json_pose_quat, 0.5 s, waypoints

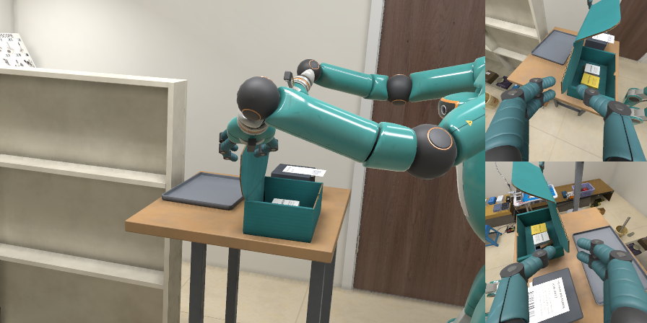R 609 17 213, 13 81 -57, 99 -16 0, 32, tips 0 -25 146, 12 25 146, -12 24 147. L 554 407 209, 34 -75 -57, -91 -41 0, 32, tips 0 25 146, 12 -24 147, -12 -24 147. Base. Camera 182 1439 447, 34 -91 -23, -93 -36 5
{"right": {"position": [0.609, 0.017, 0.213], "rotation": [0.301, -0.674, -0.576, -0.351], "gripper": 0.032, "thumb": [0.000, -0.025, 0.146], "index": [0.012, 0.025, 0.146], "middle": [-0.012, 0.024, 0.147]}, "left": {"position": [0.554, 0.407, 0.209], "rotation": [0.251, 0.744, -0.481, 0.389], "gripper": 0.032, "thumb": [0.000, 0.025, 0.146], "index": [0.012, -0.024, 0.147], "middle": [-0.012, -0.024, 0.147]}, "base": [0.000, 0.000, 0.000]}

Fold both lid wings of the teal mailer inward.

{"right": {"position": [0.610, 0.016, 0.213], "rotation": [0.300, -0.674, -0.575, -0.352], "thumb": [0.000, -0.024, 0.145]}, "left": {"position": [0.555, 0.408, 0.208], "rotation": [0.251, 0.744, -0.481, 0.390], "index": [0.012, -0.023, 0.147], "middle": [-0.012, -0.023, 0.147]}}
